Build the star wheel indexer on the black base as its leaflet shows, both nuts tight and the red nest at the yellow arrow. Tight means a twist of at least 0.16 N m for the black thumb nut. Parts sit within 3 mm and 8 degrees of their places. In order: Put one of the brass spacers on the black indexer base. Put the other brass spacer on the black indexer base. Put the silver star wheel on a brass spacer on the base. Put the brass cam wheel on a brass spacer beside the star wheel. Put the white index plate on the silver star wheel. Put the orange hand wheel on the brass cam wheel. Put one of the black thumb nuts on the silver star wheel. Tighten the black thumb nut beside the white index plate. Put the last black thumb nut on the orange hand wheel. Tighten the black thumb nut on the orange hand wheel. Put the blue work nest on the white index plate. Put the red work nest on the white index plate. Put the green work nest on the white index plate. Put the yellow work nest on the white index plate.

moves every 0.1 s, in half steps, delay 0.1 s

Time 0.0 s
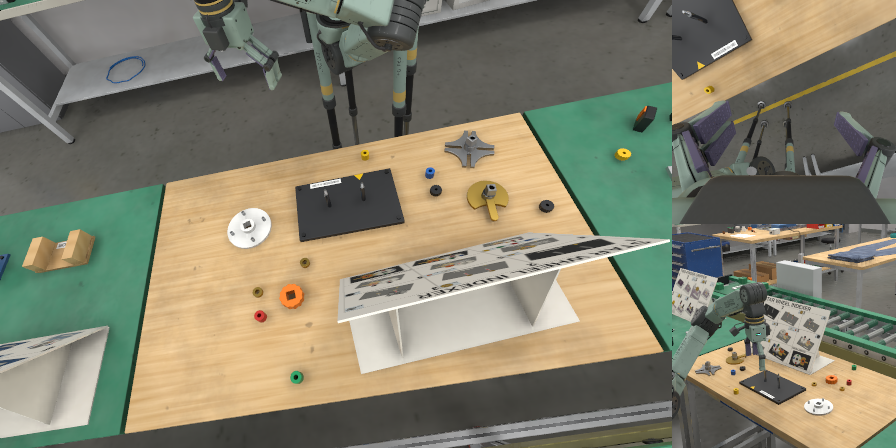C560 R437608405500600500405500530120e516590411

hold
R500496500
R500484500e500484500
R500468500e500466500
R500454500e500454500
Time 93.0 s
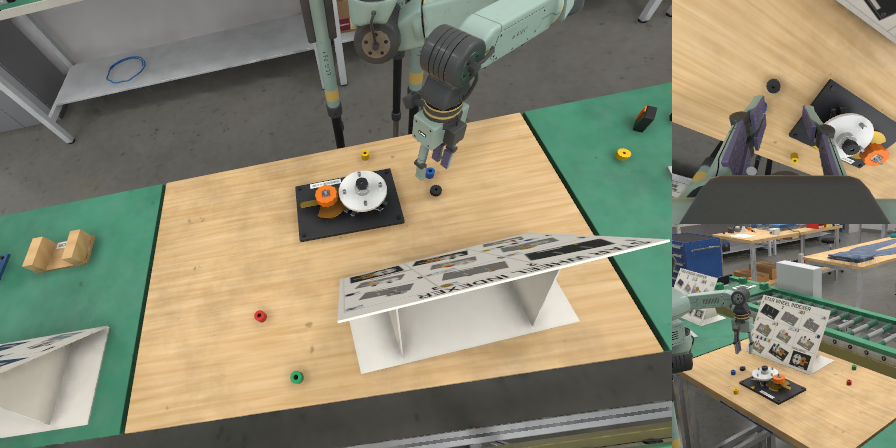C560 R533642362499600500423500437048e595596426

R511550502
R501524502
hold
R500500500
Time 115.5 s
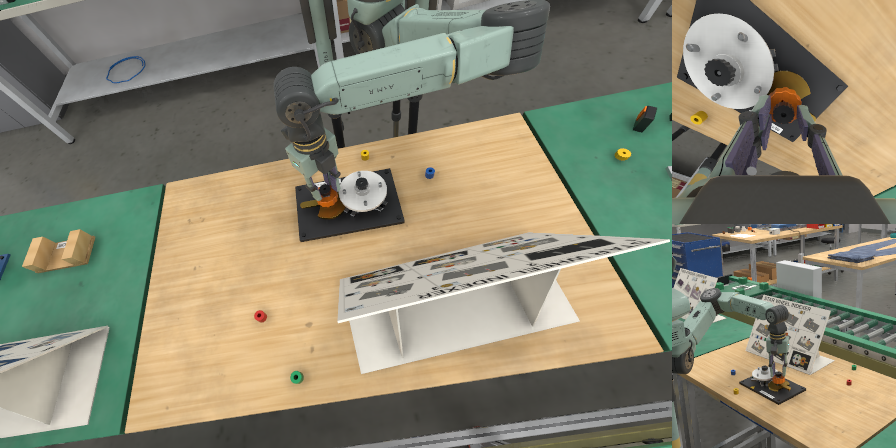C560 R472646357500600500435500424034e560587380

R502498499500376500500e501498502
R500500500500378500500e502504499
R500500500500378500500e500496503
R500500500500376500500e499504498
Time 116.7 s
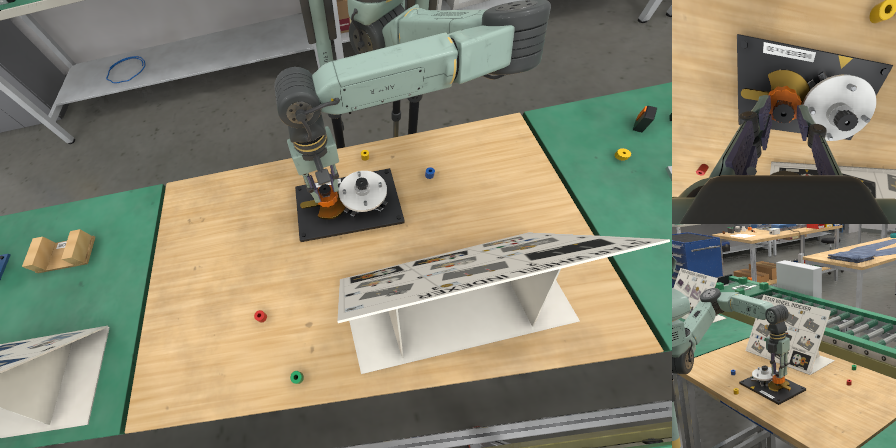C560 R473646357500600501592500539034e560587381

R501500502500376500500e498490504
R500500500502380499500
R500500500502398499500
R500500500500426500500
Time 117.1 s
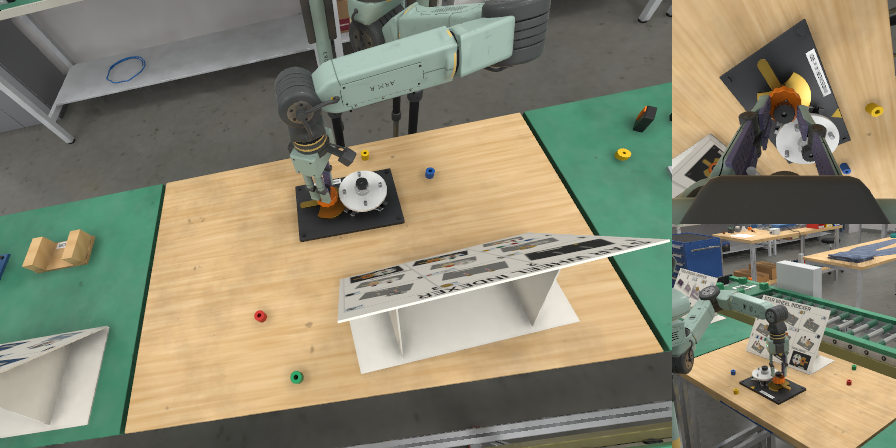C560 R473646357500600501530499595034e560584382

R500500500500456500500
hold
hold
hold
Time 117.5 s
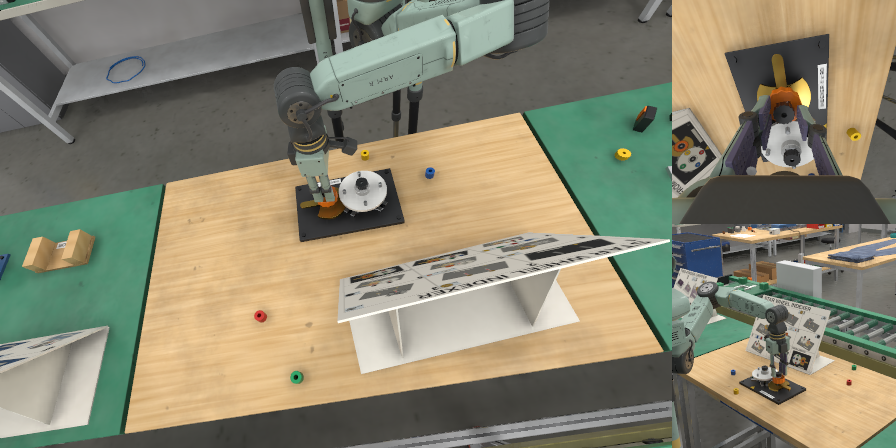C560 R472646357500600501503499600034e559580384

R500500500500528500487
R500500500500558500500e506530488
R500500500498590501500
R502500499500612500500
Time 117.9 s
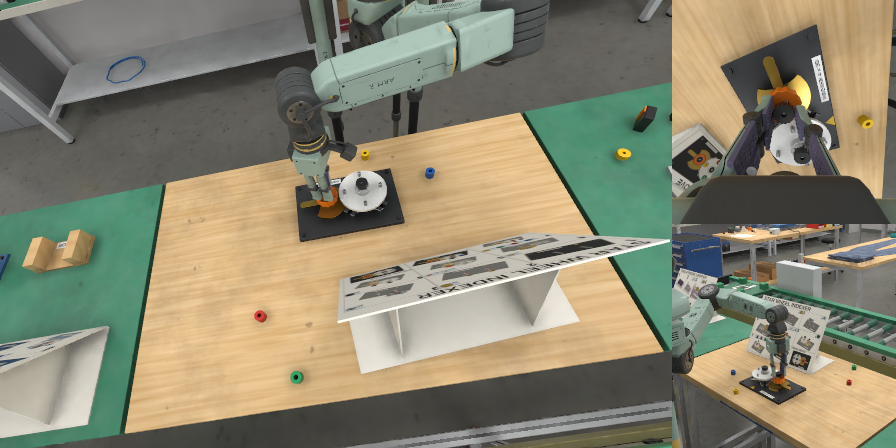C560 R472646357500600501531499595026e559582383

R502500499500620500500
R500500497500622500500e503550480
R500500497498624501500
R500500497498624501500
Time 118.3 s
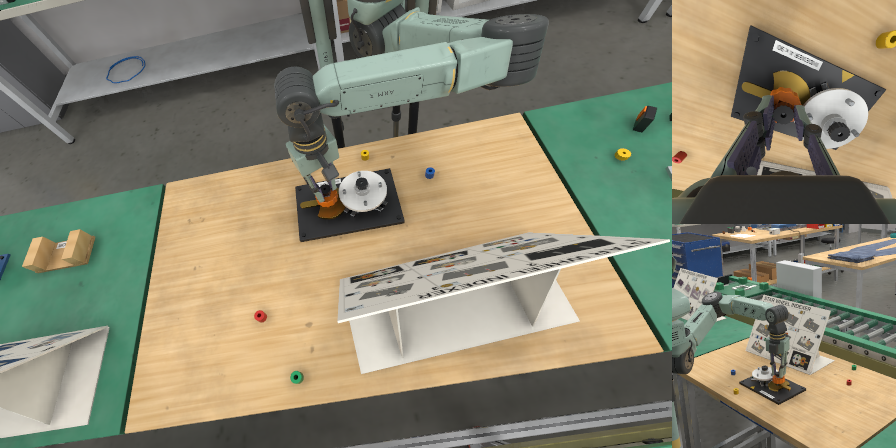C560 R473646357500600501592500538025e560592379

R500502497498624501500
R500502497501626502500e499516496
R500502497501624502500
R500502497498622501500e502510499
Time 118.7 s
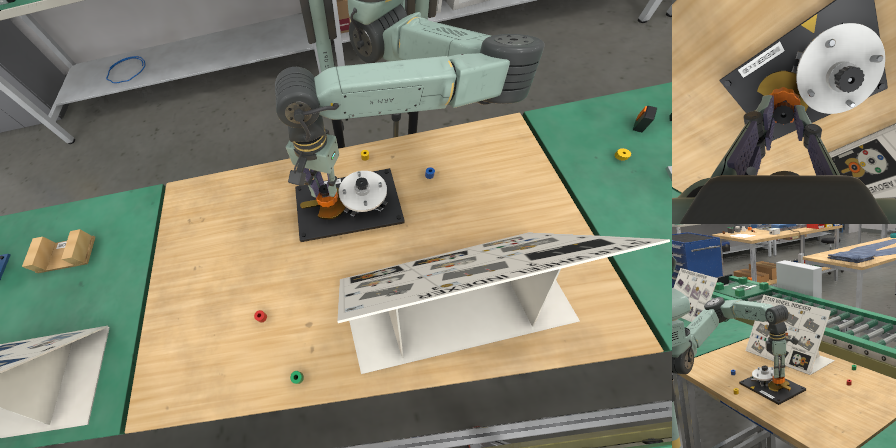C560 R473646357500600501588500452025e560599376

R500502497498624501500e501498502
R499502498500624500500
R499502498500624500500e501492502
R499502498501624502500
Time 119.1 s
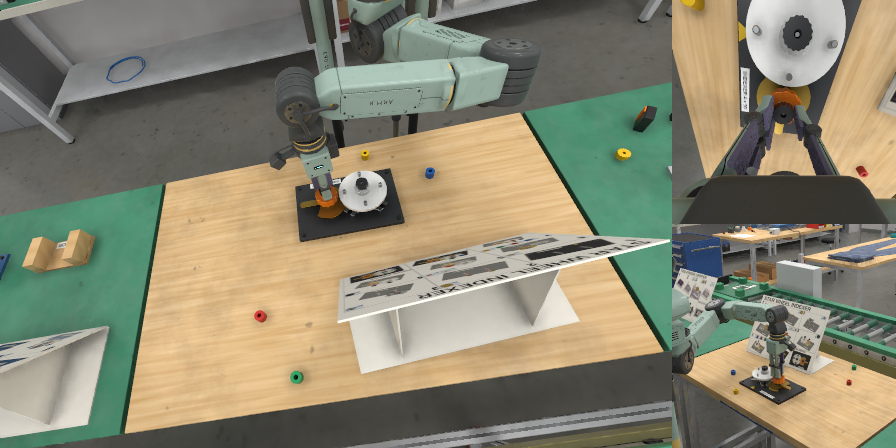C560 R473646357500600500528500404025e559600376

R499502498501624502500e500500500
R500502500500622500500e501496502
R500502500500622500500e500500500
R500502500500624500500e501496502
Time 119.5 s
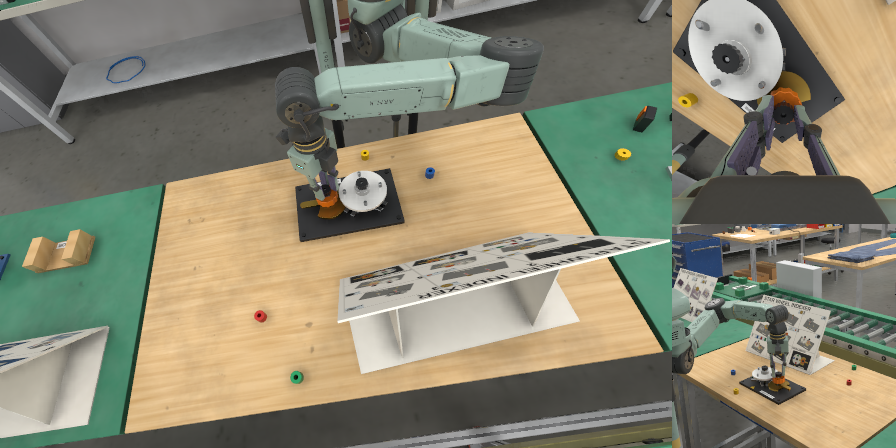C560 R472646357500600500443500418025e560599376

R500502500501622502500
R500502500500626500500e501496502
R500502500500624500500e502492503
R500502500498626501500e501500502
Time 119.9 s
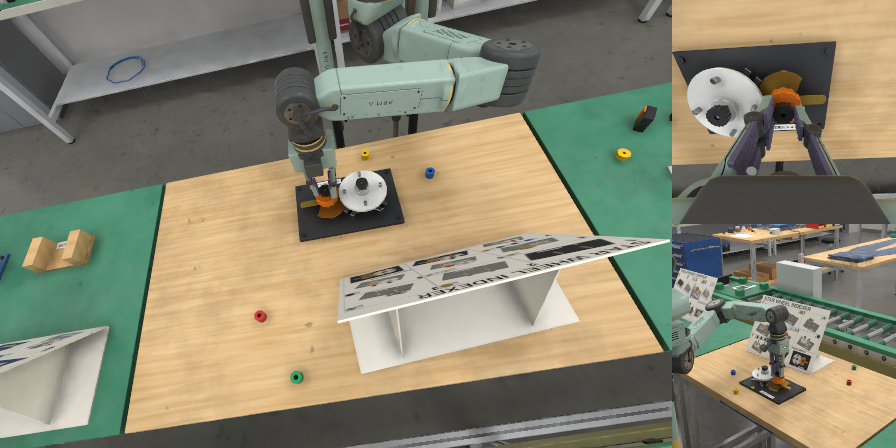C560 R472646357500600500400500505025e559600376

R502502499501624502500e504500502
R502502499501620502500
R502502499500600500500
R502502499500576500500
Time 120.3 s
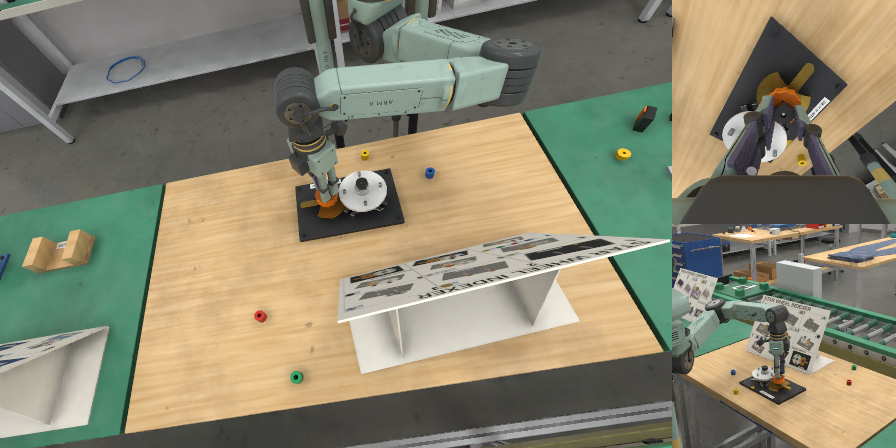C560 R472646357500600501432499573025e559600376

R502502499500542500500
hold
hold
R502500499500500500500
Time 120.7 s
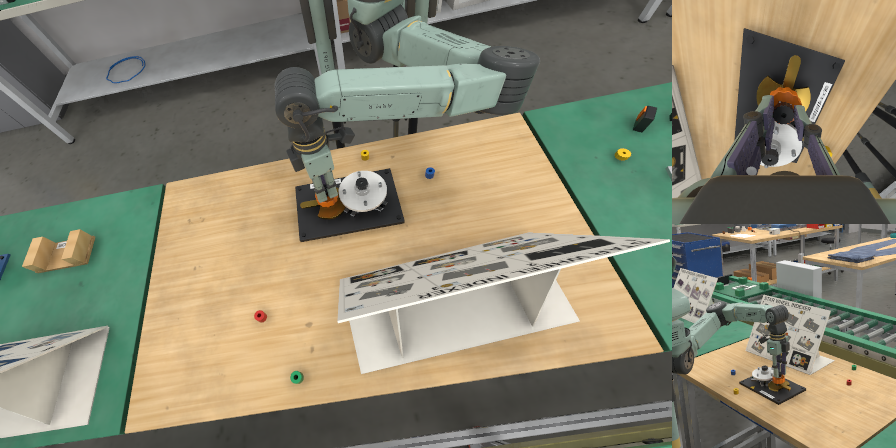C560 R472646357500600501463499593025e559603375

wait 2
R502500499500472500510
R502500499500442500509
R502500499500410500500
R500500500500388500500e505460514
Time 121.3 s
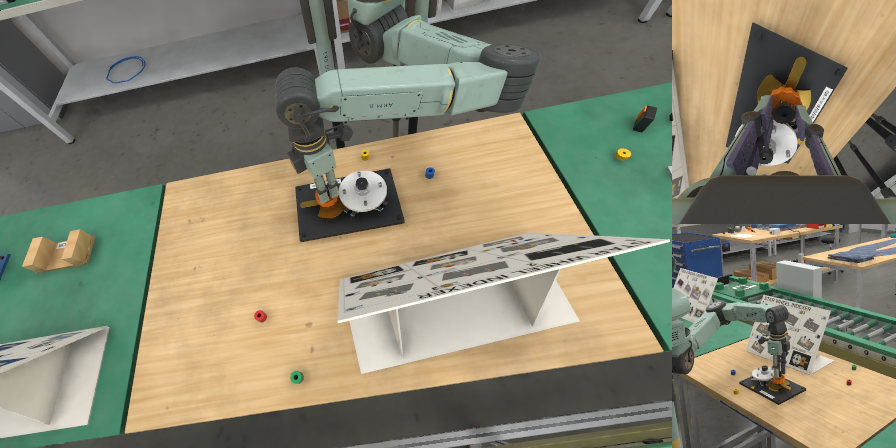C560 R473646357500600501446499584032e559602376

R500500500500378500500
R500500500500376500500
R500500500500376500500
R500500500500378500500
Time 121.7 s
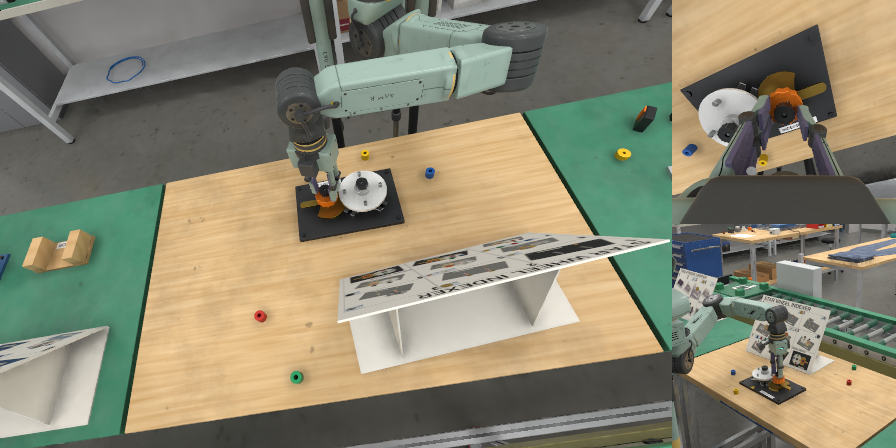C560 R473646357500600500401500515034e560593378

R499500498500378500500e498480507
R499500498500378500500e498488504
R500500500500376500500e500506497
R500500500500378500500
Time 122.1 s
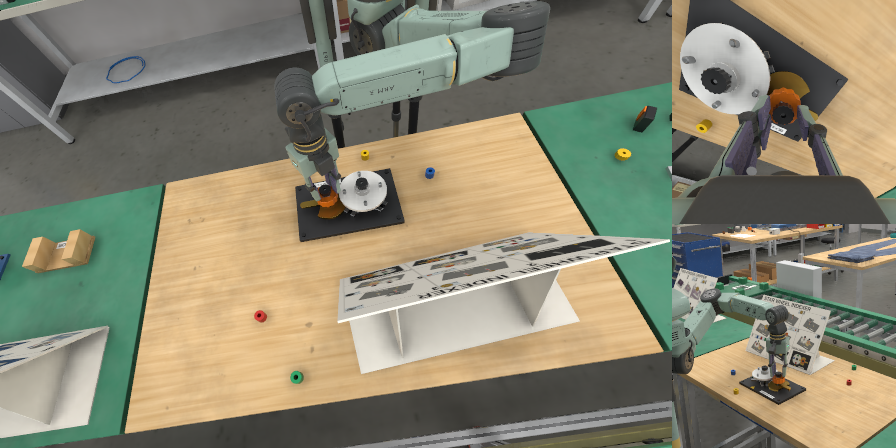C560 R472646357500600500419500441034e560587380

R500500500500376500500e500500500
R502500499500376500500e502498503
R500500500500378500500e502512496
R500500500502378499500e500498500
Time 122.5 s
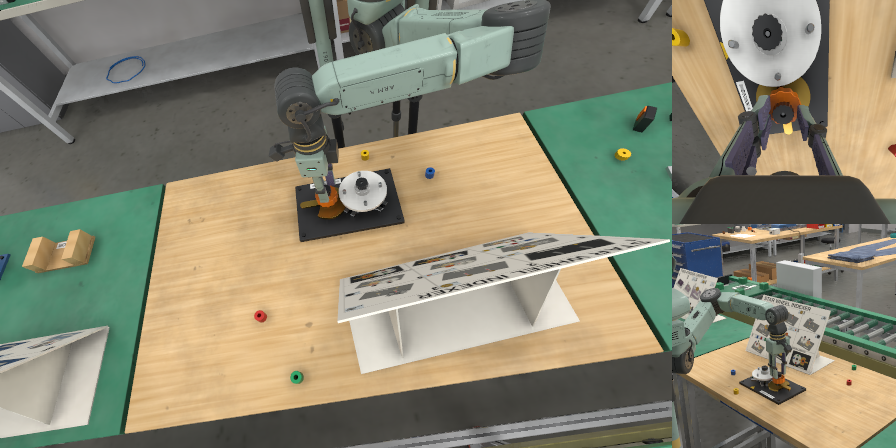C560 R472646357500600500507500400034e560587381

R500500500500378500500e499504498
R503500500500376500500e500496503
R501500502500378500500e502506499
R500500500502376499500e498494501
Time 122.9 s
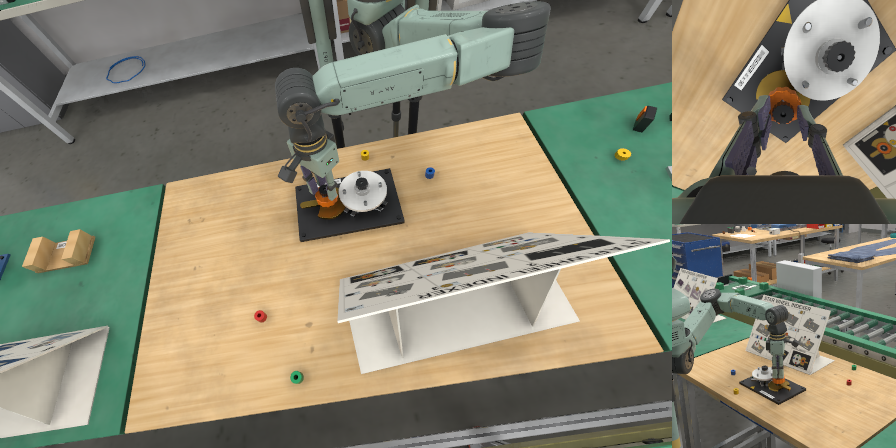C560 R473646357500600500582500443034e560588381

R498500501502378499500e499502498
R500498500499378498500e498496501
R500500500499374498500e500506497
R500500500500378500500e500494503
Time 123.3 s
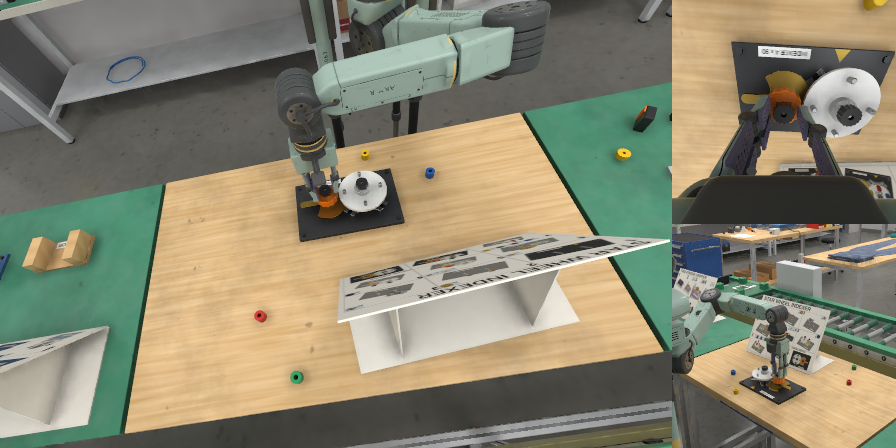C560 R473646357500600501598500518034e560588380

R500500500500378500500e501498502
R500500500500378500500e500494503
R498500501500400500500
R500500500500424500500
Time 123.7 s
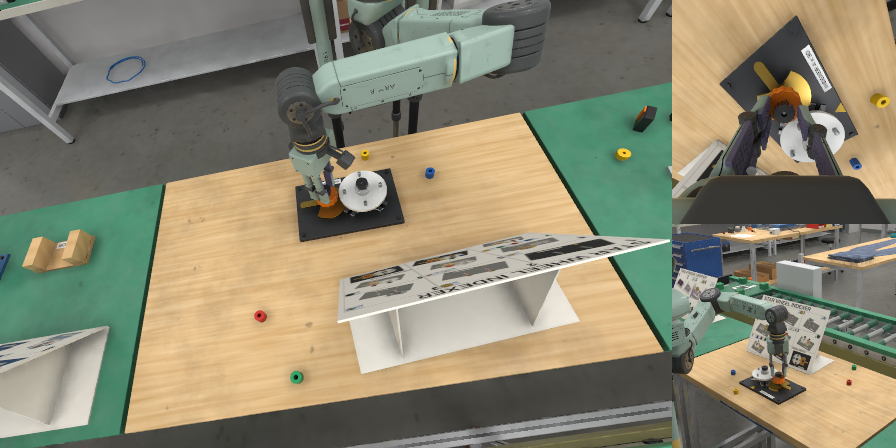C560 R473646357500600500538500592034e560587381

R501500502500458500500
R500500500
hold
hold
